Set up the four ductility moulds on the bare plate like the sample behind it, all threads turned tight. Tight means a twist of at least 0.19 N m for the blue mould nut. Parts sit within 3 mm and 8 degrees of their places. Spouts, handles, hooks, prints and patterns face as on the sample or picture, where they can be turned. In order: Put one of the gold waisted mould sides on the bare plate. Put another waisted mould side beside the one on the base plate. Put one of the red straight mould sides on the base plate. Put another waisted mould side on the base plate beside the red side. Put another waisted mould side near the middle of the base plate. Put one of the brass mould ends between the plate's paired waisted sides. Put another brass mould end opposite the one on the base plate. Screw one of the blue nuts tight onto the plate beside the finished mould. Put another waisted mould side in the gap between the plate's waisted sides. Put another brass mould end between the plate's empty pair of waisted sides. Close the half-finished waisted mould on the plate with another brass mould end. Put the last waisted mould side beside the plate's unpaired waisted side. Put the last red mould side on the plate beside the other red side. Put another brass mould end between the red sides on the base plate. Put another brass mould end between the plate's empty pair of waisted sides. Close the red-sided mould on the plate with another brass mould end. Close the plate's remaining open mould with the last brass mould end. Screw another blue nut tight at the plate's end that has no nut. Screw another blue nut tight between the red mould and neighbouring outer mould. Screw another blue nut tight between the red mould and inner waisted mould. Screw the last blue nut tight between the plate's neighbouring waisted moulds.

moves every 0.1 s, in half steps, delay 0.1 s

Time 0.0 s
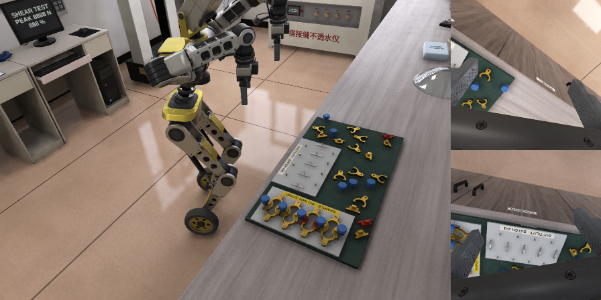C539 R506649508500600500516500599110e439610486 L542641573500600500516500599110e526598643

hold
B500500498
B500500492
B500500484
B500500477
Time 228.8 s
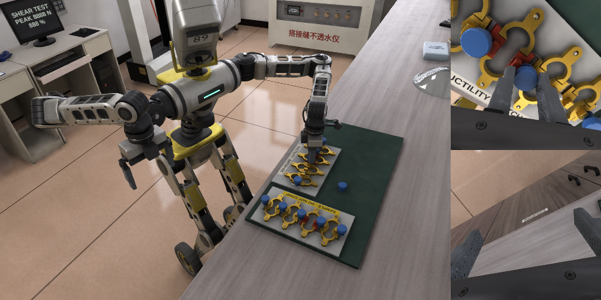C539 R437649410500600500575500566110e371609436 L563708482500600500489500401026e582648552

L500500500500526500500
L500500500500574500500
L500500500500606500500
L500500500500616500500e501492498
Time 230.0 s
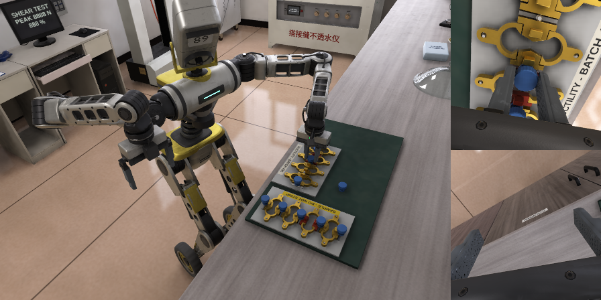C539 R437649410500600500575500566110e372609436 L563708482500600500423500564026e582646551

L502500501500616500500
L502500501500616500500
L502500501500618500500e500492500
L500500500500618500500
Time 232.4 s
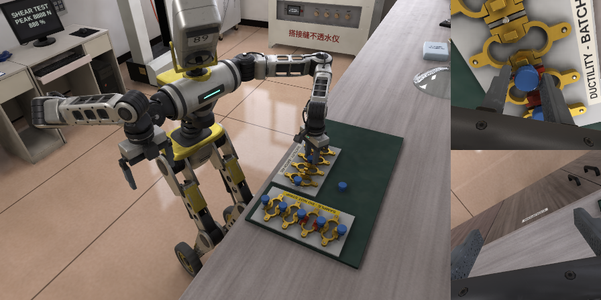C539 R437649410500600500575500566110e372609436 L563708482500600500450500587035e582646551

L500500500500384500500
L500500500500384500500
L500500500500382500500
L500500500501382498500
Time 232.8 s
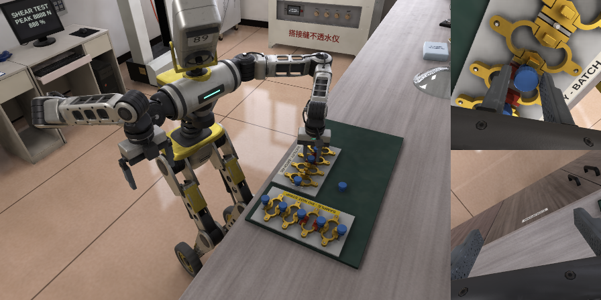C539 R437649410500600500575500566110e372609436 L563708482499600500401499516035e582646551

L500500500501384498500
L500500500500384500500e500498500
L500500500498384499500
L500500500498384499500
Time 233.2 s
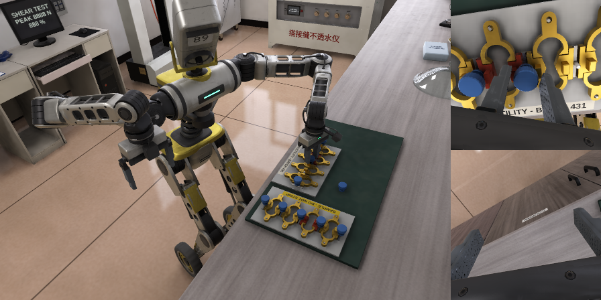C539 R437649410500600500575500566110e372609436 L563708482500600500426500433035e582647551

L500500500500382500500
L500500500500390500500
L500500500500434500500
L500500500500478500500
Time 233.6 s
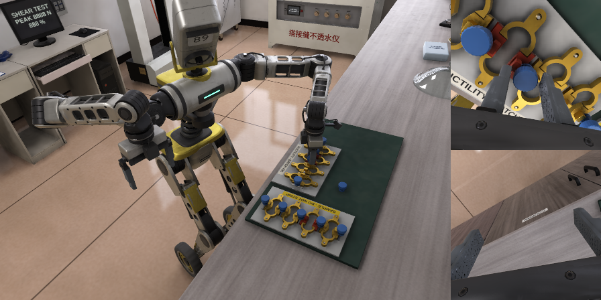C539 R437649410500600500575500566110e372609436 L563708482500600500499500400035e582648552

hold
L500500500
L500500500500500500465
hold
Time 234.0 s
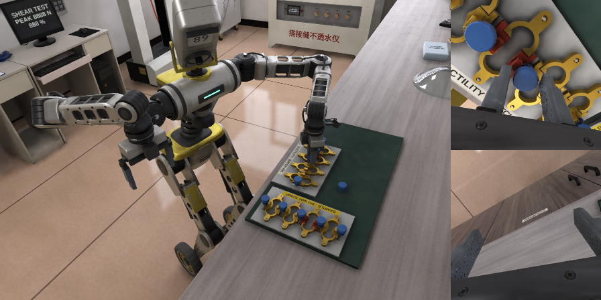C539 R437649410500600500575500566110e372609436 L563708482500600500503500400033e582649552

hold
hold
L500500500500508500500
L500500500500546500500e500494500
L500500500500588500500
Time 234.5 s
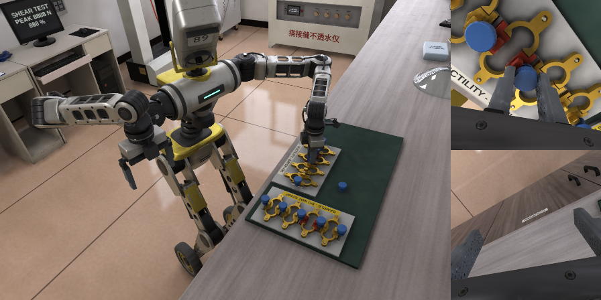C539 R437649410500600500575500566110e372609436 L563708482500600500501500400026e582649552

L500500500500606500500
L500500500500608500500
L500500500500608500500
L500500500500608500500e501490498
